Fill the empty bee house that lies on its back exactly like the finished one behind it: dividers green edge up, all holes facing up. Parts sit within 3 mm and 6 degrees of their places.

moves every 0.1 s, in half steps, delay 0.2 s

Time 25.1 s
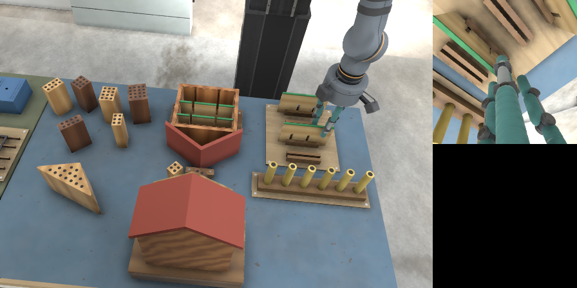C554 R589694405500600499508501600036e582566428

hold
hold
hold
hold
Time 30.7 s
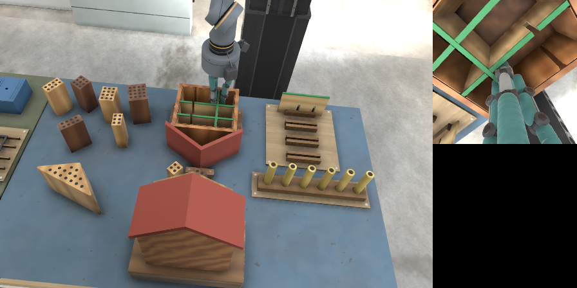C554 R512696428500600499400500508021e517566444

hold
R500488500
R500472500
R503456501500498500500
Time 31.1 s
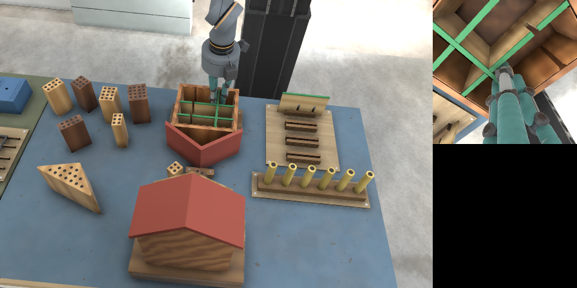C554 R512695428500600499400500508021e517566444

R507448501500494500500
R524462501500482500500
R545482505500466500515
R568496506501448502500
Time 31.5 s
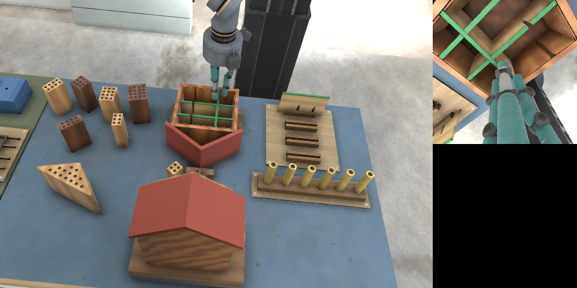C554 R513686428500600499400500504021e520558449

R586500507501434502500e562494492
R594502508502428499500e565498490
R593502511502428499500e568498491
R593504509502428499500
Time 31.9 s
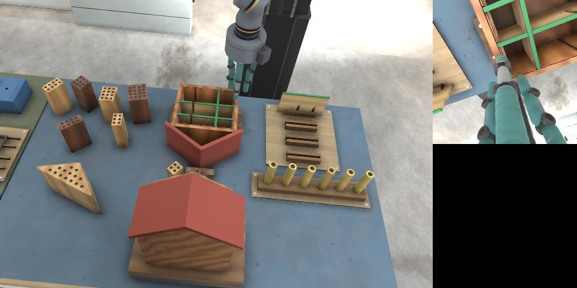C554 R529685430499600499408499462036e530555449

R593504509502428499500
R594502508500428500500e574504501
R593502509500428500500e573500508
R587502511501434497500e561506511
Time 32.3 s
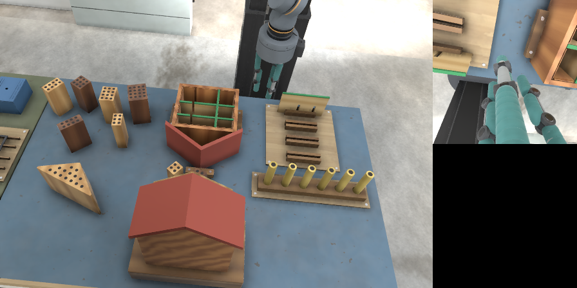C554 R550685432499600500442499418036e546555447

R577502509501442497500e555504507
R552502504502460499500e538504503
R527502502502480499500e517502504
R509500501499494498500
